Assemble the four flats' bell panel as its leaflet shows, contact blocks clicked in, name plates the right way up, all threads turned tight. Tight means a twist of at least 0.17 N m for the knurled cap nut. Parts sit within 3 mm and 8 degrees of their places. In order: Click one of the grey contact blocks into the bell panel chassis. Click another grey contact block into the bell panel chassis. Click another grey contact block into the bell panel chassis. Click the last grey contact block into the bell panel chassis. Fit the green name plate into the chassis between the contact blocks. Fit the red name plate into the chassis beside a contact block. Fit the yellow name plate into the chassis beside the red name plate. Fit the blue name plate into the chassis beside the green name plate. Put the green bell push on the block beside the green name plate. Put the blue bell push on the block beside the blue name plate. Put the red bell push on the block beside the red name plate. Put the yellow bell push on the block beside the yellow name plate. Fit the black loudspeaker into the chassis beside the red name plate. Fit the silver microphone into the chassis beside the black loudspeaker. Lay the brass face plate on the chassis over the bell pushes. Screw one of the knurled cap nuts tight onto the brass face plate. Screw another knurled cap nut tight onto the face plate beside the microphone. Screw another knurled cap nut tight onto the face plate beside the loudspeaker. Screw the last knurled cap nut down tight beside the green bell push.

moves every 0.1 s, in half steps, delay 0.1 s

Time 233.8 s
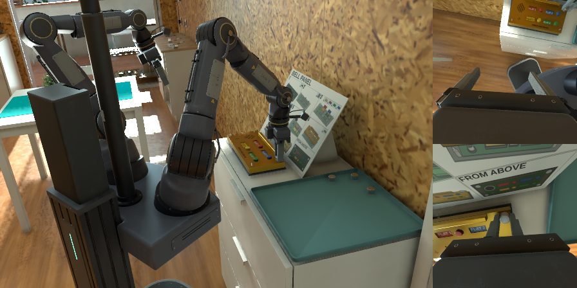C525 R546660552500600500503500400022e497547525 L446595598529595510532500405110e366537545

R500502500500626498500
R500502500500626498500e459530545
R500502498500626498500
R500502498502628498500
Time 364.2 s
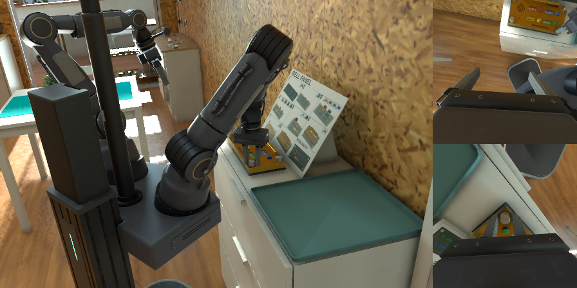C525 R522661546500600500405500531030e531549488 L446595598529595510532500405110e366537545

hold
hold
hold
R500500498500508500500
R498500498500550500500
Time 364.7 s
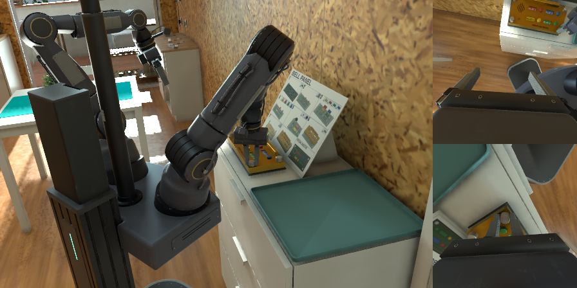C525 R522660546500600500403500526022e532550488 L446595598529595510532500405110e366537545

R498500498500596500500
R498500498500620500500
R498500498500626500500
R498500498500626500500
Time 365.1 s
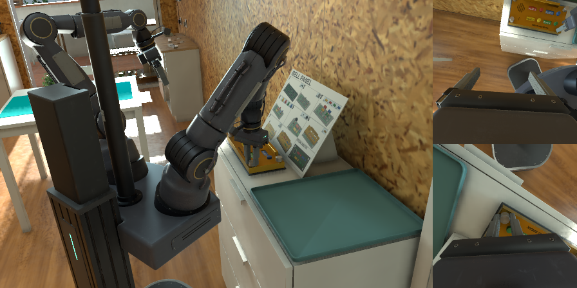C525 R522660546500600500431500573022e528548490 L446595598529595510532500405110e366537545

R498500498500626500500
R498500498500624500500
R498500498500626500500
R498500498500626498500
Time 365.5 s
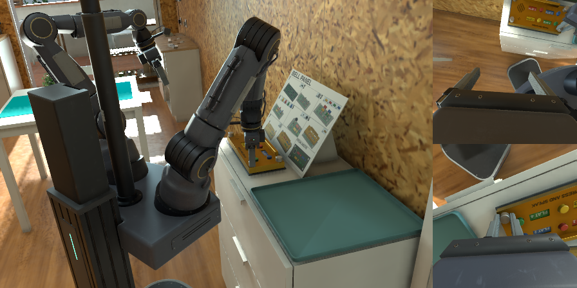C525 R522660546500600500514500599022e523545492 L446595598529595510532500405110e366537545

R498500498500624498500
R498500498500626500500
R498502500502626500500
R498502500500628500500
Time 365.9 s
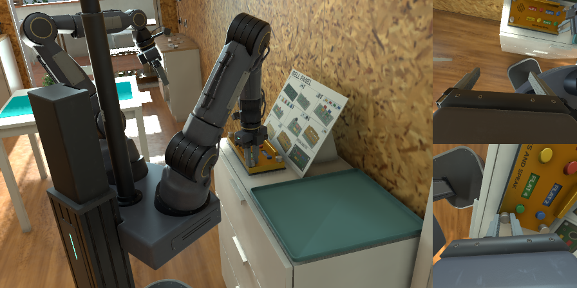C525 R522660546500600500585500552022e518542496 L446595598529595510532500405110e366537545

R500502500500626500500
R500502500500628500500
R500502500500626500500e462490523
R500502500500628498500
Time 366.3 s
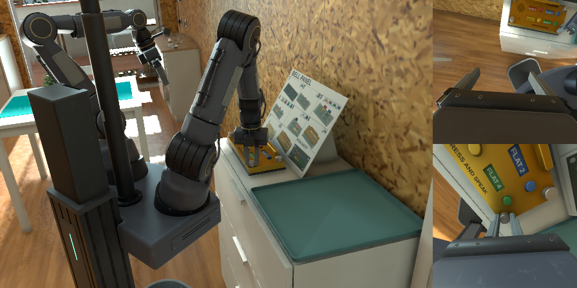C525 R522660546500600500594500466022e512540499 L446595598529595510532500405110e366537545

R500502498500628498500
R500502498500628500500
R500502498500626500500
R500502498500628500500
